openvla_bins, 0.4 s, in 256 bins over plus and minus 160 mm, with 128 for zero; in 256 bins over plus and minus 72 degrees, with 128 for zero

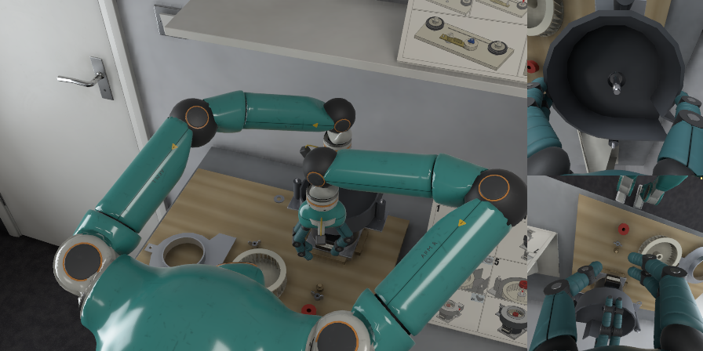R 118 151 1263, 6 71 70, -100 1 8, 36, tips 0 -27 146, 12 26 147, -12 26 147. L 169 44 1428, 7 71 70, 38 -67 64, 126, tips 0 88 137, 12 -92 135, -12 -91 135. Base. Camera 1207, -6 -72 -70

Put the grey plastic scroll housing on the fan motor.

128 128 128 128 128 128 73 128 128 128 128 128 128 128 128 128 129 133 133 128 128 128 255 128 128 128 128 128 128 128 128 128 128 128 128
